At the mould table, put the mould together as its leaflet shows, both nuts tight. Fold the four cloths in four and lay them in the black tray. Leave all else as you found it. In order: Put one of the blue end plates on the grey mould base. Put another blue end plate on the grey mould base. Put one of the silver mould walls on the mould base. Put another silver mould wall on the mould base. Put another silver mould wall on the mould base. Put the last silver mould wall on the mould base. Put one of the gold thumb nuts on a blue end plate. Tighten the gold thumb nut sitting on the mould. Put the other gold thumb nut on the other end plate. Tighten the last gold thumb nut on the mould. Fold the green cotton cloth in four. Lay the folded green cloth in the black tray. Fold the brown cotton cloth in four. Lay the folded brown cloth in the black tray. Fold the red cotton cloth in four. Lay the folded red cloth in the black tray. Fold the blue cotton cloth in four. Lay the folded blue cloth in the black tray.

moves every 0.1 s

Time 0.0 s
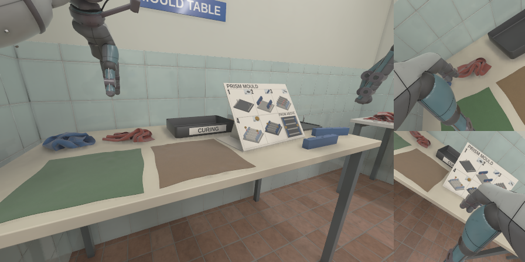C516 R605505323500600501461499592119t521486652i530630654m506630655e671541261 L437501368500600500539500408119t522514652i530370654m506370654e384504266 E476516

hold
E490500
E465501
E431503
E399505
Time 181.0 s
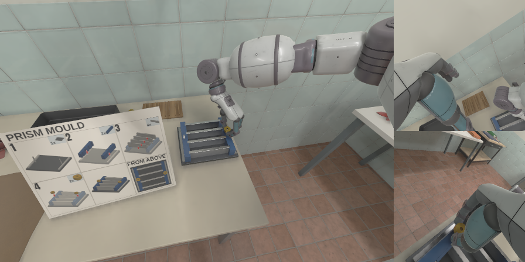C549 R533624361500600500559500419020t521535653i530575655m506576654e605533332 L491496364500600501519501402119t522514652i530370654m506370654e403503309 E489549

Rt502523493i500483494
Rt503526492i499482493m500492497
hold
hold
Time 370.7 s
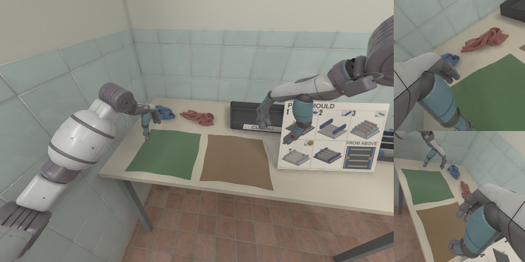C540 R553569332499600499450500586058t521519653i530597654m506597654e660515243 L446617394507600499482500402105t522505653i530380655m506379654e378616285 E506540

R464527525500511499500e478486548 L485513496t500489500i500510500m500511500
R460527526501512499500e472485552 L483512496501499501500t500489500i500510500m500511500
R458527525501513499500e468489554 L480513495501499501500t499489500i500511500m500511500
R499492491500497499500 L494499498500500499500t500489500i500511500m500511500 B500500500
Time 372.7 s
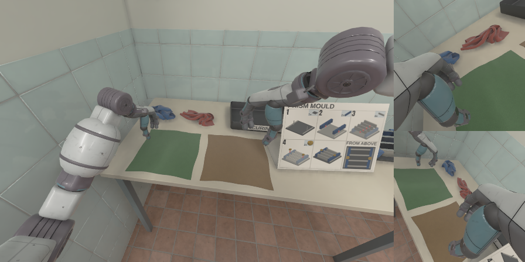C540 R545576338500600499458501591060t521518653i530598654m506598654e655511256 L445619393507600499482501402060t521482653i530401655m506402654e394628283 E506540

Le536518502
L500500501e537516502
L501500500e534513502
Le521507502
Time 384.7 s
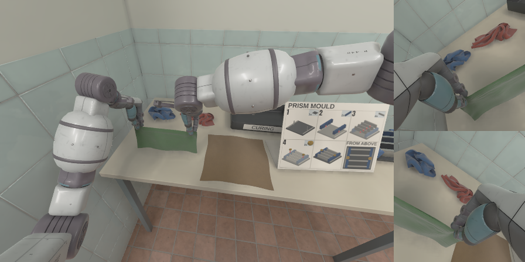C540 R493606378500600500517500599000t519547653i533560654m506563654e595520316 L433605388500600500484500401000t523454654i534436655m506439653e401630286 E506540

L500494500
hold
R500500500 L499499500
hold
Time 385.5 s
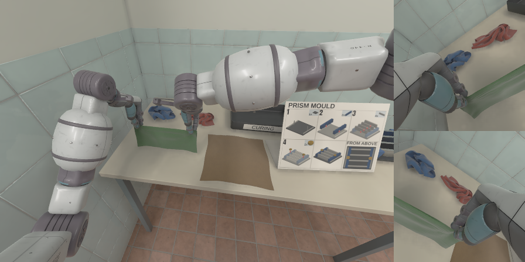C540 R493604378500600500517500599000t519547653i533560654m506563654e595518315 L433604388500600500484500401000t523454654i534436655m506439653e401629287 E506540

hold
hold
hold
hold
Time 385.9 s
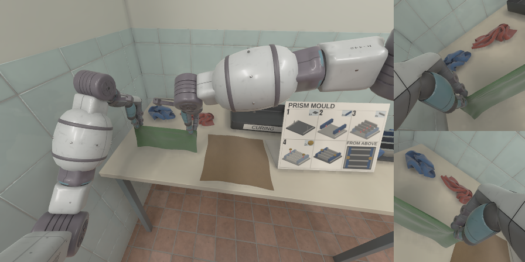C540 R493604378500600500517500599000t519547653i533560654m506563654e595518315 L433604388500600500484500401000t523454654i534436655m506439653e401629287 E506540

hold
hold
hold
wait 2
R500500495 L499500496
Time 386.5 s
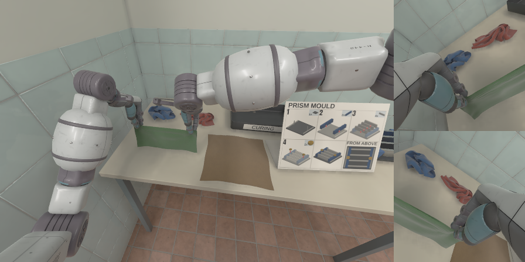C540 R493604378500600500517500599000t519547653i533560654m506563654e595518315 L433604388500600500484500401000t523454654i534436655m506439653e401629287 E506540

R499500490 L499500490
R499501484 L498501484e500506490
R498501481 L497501481
R498501478 L497501478
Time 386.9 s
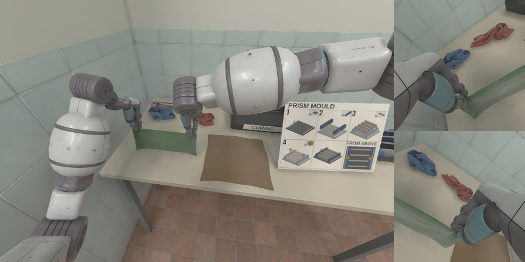C540 R492605372500600501517500599000t519547653i533560654m506563654e596518315 L433604383500600500484500401000t523454654i534436655m506439653e401631284 E506540

R498502479 L497501478
R499505484 L498505484
R499509492e499502501 L499509492
R501514503e497504502 L500514503
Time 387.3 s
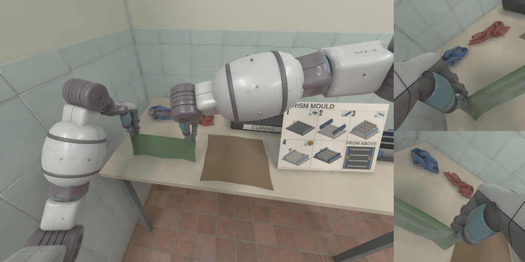C540 R491607366500600501517499599000t519547653i533560654m506563654e596519315 L432606376499600500484500401000t523454654i534436655m506439653e399634279 E506540

R502517511 L501517511
R502518516 L501518516
R503518517 L502518517
R503516518 L502517517
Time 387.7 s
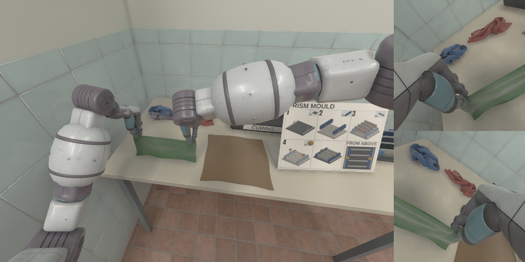C540 R492613371500600500517500599000t519547653i533560654m506563654e595523316 L432613381499600499484499401000t523454654i534436655m506439653e400635278 E506540

R503517518e496509503 L502517517
R502516519 L501516517
R502516519 L501516518
R502516518 L501516518
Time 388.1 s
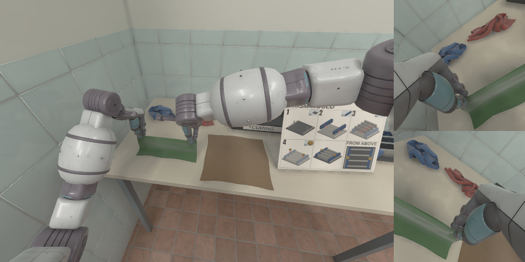C540 R493620378500600500517500599000t519547653i533560654m506563654e593527318 L433619388500600499484499401000t523454654i534436655m506439653e402635279 E506540

R503517518 L502517518
R503516519 L502516518
R503516518e494509503 L502516518
R503516519e494508503 L502516518
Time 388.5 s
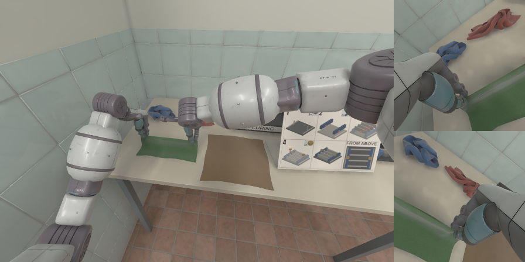C540 R494626385500600500517500599000t519547653i533560654m506563654e591532319 L434626395500600499484499401000t523454654i534436655m506439653e404635280 E506540

R503516519e494509503 L501517518
R503517518e494513503 L501517518
R503515518e495510502 L501516518
R503516519 L502515518
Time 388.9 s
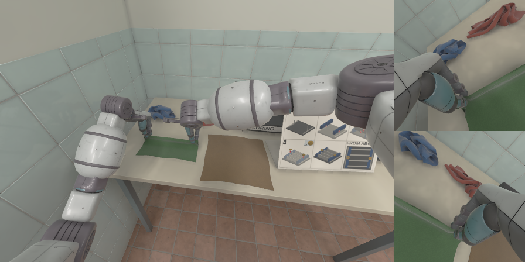C540 R494633392500600500517500599000t519547653i533560654m506563654e589536320 L435632403500600499484499401000t523454654i534436655m506439653e407635283 E506540

R503515519 L502515518
R503514518 L501513518
R502511518 L501512517
R502509516 L501509515
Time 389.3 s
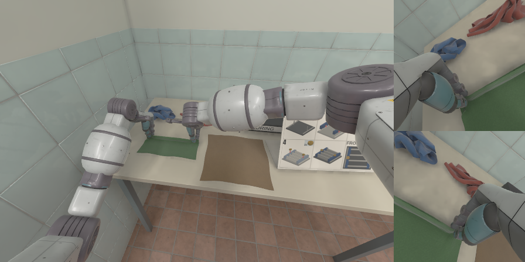C540 R495638399500600500517500599000t519547653i533560654m506563654e586541321 L436638410500600499484499401000t523454654i534436655m506439653e409634285 E506540

R503507514e494504502 L501507513
R503506511 L501505511
R502504509 L500504509
R501503505
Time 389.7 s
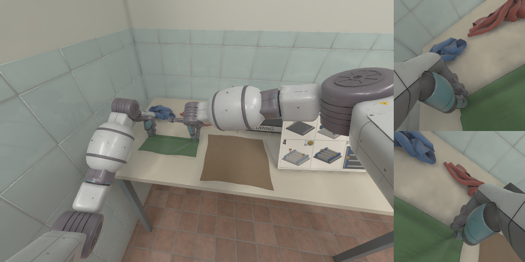C540 R496641404500600500517500599000t519547653i533560654m506563654e584542322 L436640414500600499484499401000t523454654i534436655m506439653e411632288 E506540

L499501502
hold
hold
R501499502t505525490i496486494m500494497 L499500501t501472489i495518492m500504497
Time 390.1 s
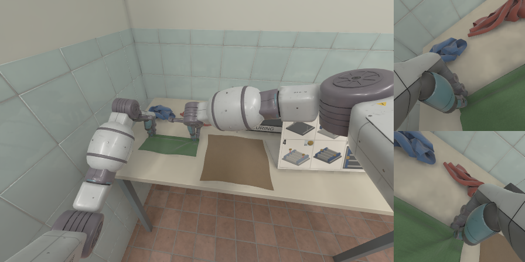C540 R496641404500600500517500599000t519547653i533560654m506563654e584542322 L436640415500600500484499401000t523454654i534436656m506439653e411632288 E506540

R501499503t503511495i497498498m500503499 L499500503t500487495i496506497m500495500
R501499504t502495499i498513500m500513500 L500499503t499504498i498489500m500484501
R501499503t502489500i497515500m500513500 L500499503t499512499i498486499m500483501
R501498503t503487501i498520499m500515501 L500498503t499514500i498486499m500485501
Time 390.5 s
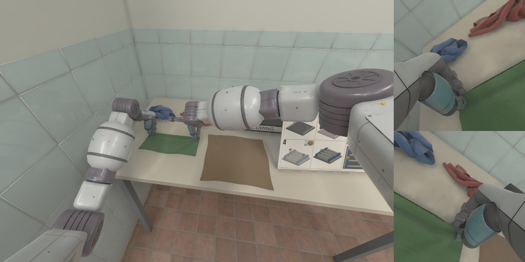C540 R496641405500600500517500599007t521543652i531568654m506574654e584543322 L436640415500600500484499401008t522456652i531428655m506426654e411632289 E506540

R500498503t501491501i498514500m500507501 Lt499510500i499491499m500493500
Rt500497500i499507500 L500498501t500503500m500498500
Ri500501500 L500500500i501500500
Rt500501500i500499500 Li500501500
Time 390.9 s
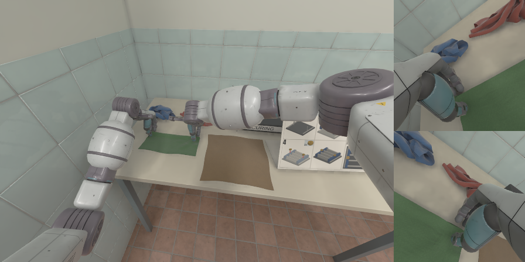C540 R496640406500600500517500599025t521535653i530581654m506581655e584542322 L436639416500600500484500401025t522465653i530419654m506419654e411631289 E506540

hold
hold
R500489501 L500489502
R501478502e503486499 L501479503500501500500
R505469499500499500500e509480497 L502471503500502500500
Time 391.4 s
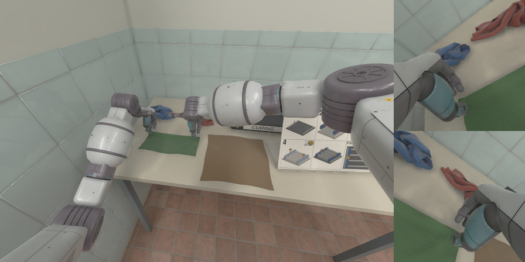C540 R497634406500600501517500599024t522536653i530580654m506581655e585540321 L437634417500600500483500401025t522465653i530420654m506419654e411630291 E506540

R511471491500497500500e519479493 L504475500500505500500
R522475481500493500500e535481487 L506481497500509500500
R530480472500491500500e546481481 L508489493500514500500
R536485465499489500500e551484477 L509496490500517500500
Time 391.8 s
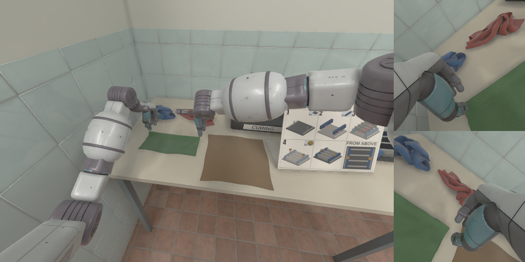C540 R505625398500600501507499600024t522536653i530580654m506581655e597532317 L439628415499600500469500405025t522465653i530420654m506419654e409627294 E506540

R536486463499489500500e553486473 L510497490500517499500
R537487463499489500500e550485471 L510498490499517499500
R536487463499489500500 L509497491499517500500
R536486464499488500500 L509497491499517500500
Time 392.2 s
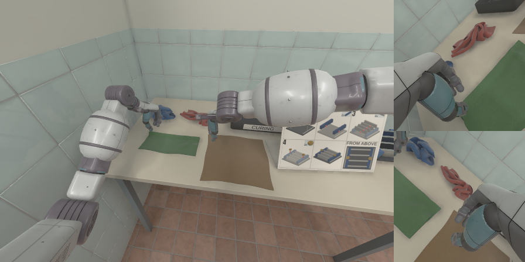C540 R520619383500600502492498600024t522536653i530580654m506581655e617526305 L443627411499600500447499415025t522465653i530420654m506419654e407626294 E506540

R536487463498488500500 L509498490499517499500
R537487463498489501500e545488460 L510498490500517499500
R537487463498489501500 L510497490500516499500
R537487463499489500500 L510498490499516499500
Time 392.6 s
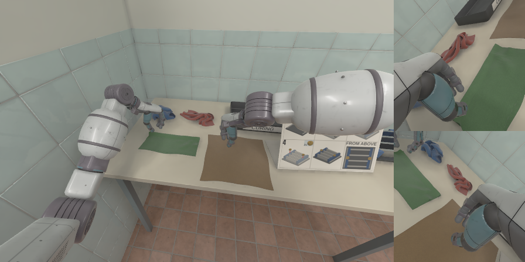C540 R534614369500600501476499597024t522536653i530580654m506581655e635523290 L447626407500600501429500430025t522465653i530420654m506419654e405625295 E506540

R536489462499488500500 L510499490499517500500e501497506
R536491462499487500500e538495451 L510500490499517500500e502497506
R536494462499486500500e536498449 L511501490499517500500
R536495461499486500500e534499446 L511500490499517499500e501495503
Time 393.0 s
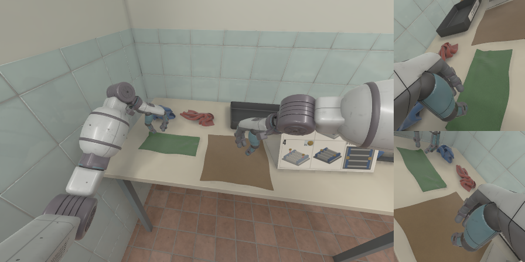C540 R549611354500600502459499591024t522536653i530580654m506581655e650522270 L451626403499600500414499449025t522465653i530420654m506419654e405623296 E506540

R536497460499485501500e531503444 L511501490500518499500e501496506
R536498460498485501500e531514441 L511503489499518500500e502498506
R536496461498485500500e529522439 L511501490499517500500
R537496461499485500500e523523439 L512501490499517500500
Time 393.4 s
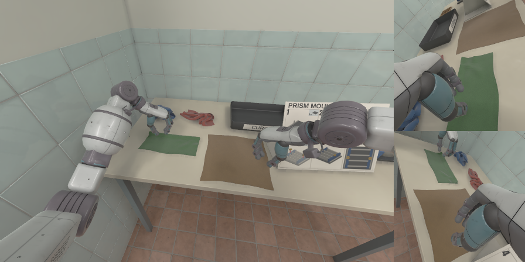C540 R563609338500600501441499581024t522536653i530580654m506581655e662526246 L455626399499600500404500471025t522465653i530420654m506419654e406621298 E506540

R537497461499485500500e521520439 L511502490499517500500
R536497461499485500500e517520440 L511501490500517500500
R535498461499485500500e512520442 L511502490499517500500e496492507
R534498464499486500500 L511503490499516500500e489488507
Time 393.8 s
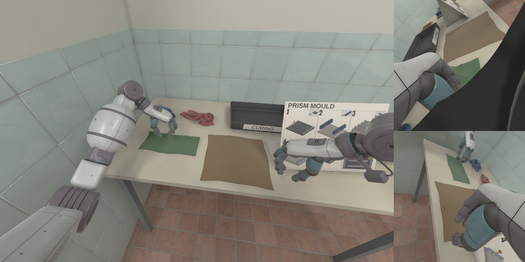C540 R577608322500600502426499567024t522536653i530580654m506581655e669535222 L460627394499600500400499495025t522465653i530420654m506419654e407619300 E506540

R532496468499488500500 L508501492499515500500e485484507
R527497471498489500500 L507501493500513499500e486485506
R523499475498490500500 L506502493499511499500e492490505
R519499481499492500500 L505500495499508499500e495492504
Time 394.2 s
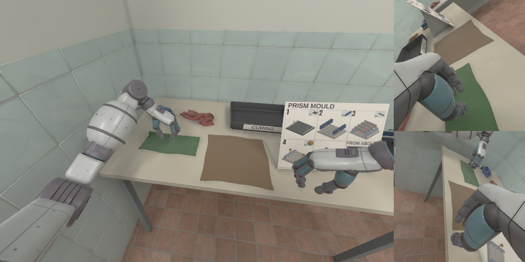C540 R588606311500600501417499556024t522536653i530580654m506581654e670542204 L463628392499600500401499512025t522465653i530420654m506419654e402614303 E506540

R515500486499495500500 L505501496499506500500e497494504
R509500492499497500500 L502501498500504500500e497495502
Le498498501
hold
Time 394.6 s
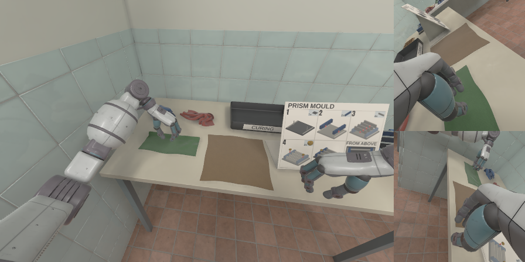C540 R591606308500600501415499553024t522536653i530580654m506581654e670545198 L464628391500600500401500517025t522465653i530420654m506419654e400612304 E506540

hold
hold
hold
L501502501t500503500i500497500m500497500
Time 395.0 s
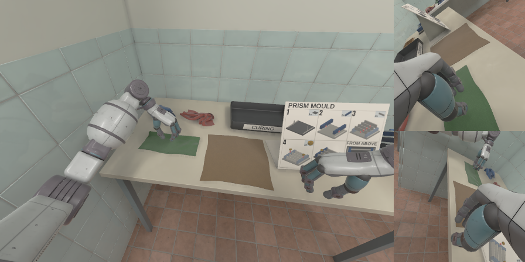C540 R591606308500600500415500553024t522536653i530580654m506581655e670545199 L464628391500600500401500517025t522465653i530420654m506419654e400612304 E506540

L500504503t500506500i500493500m500494500
L500505505t500509500i500490500m500491500
L499506506t500511500i500489500m500489500
L500507507t500511500i500489500m500489500
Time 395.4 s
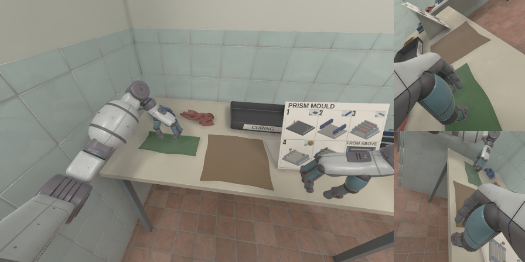C540 R591606308500600500415500553024t522536653i530580654m506581654e670545199 L464630393500600500401500517046t521475653i530408654m506408654e401612304 E506540

L500508507t500512500i500489500m500489500
L500508507t500510500i500490500m500490500
L500509506
L500509506
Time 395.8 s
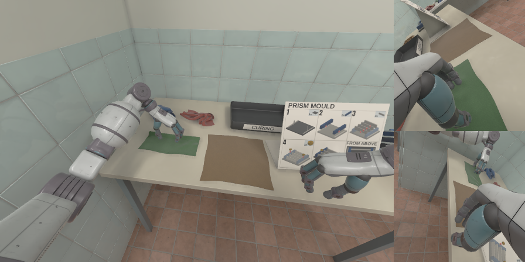C540 R591606308500600500415500553024t522536653i530580654m506581654e670545199 L464633395500600500401500517068t521486653i530397654m506397654e403611305 E506540

L500509505
L500508505
L500507504
L499507503
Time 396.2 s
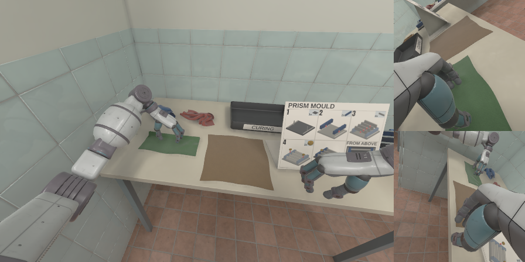C540 R591606308500600500415500553024t522536653i530580654m506581654e670545199 L464636397500600500401500517069t521487653i530397654m506397654e404611306 E506540

L500506501
L500505500
L500504500
hold
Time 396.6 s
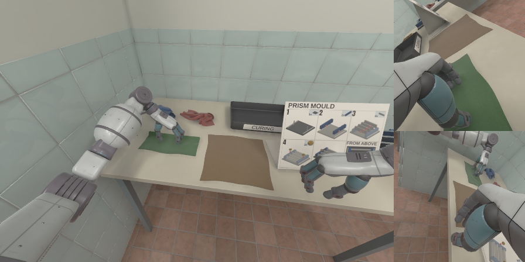C540 R591606308500600500415500553024t522536653i530580654m506581654e670545199 L464638398500600500401500517069t521487653i530397654m506397654e404612306 E506540

hold
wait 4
L499500500
hold
hold
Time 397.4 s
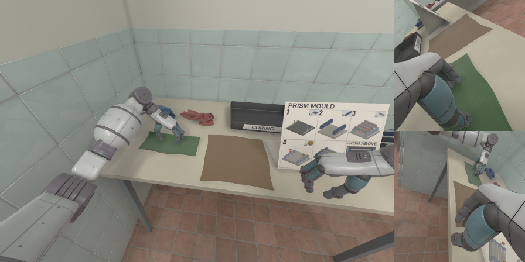C540 R591606308500600500415500553024t522536653i530580654m506581654e670545199 L464638397500600500401500517069t521487653i530397654m506397654e404612305 E506540

hold
L500502500
L500503500
L500505499
L500505500
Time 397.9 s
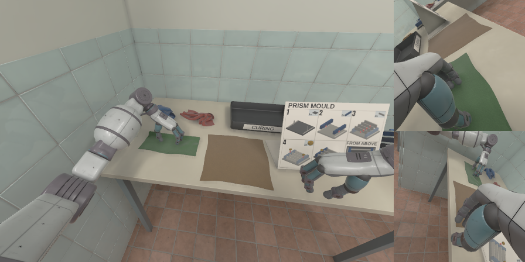C540 R591606308500600500415500553024t522536653i530580654m506581654e670545199 L464640397500600500401500517069t521487653i530397654m506397654e404612305 E506540

L500505500
L500503500
L500503500
L500503500
hold
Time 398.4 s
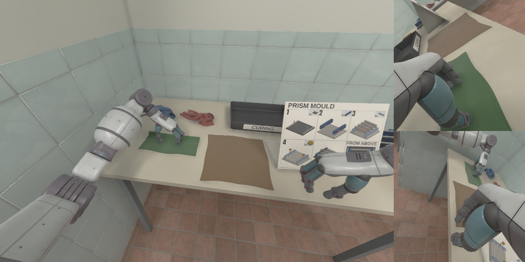C540 R591606308500600500415500553024t522536653i530580654m506581655e670545199 L464641398500600500401500517069t521487653i530397654m506397654e404613305 E506540

hold
Lt500501500m500499501
hold
L500504500
Lt500500501i500500501m501499501
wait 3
Lt500499500i500501500m500501501
Lt500497499i500504499m500505500
hold
L499505500t500496500i500504500m500505500
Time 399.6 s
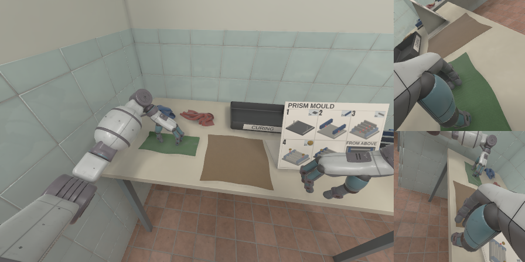C540 R591606308500600500415500553024t522536653i530580654m506581654e670545199 L464641398500600500401500517065t521485653i530400654m506400654e404613305 E506540

Lt500495500i500505500m500505500
hold
Lt500495500i500505500m500505500
Lt500495500i500505500m500505500
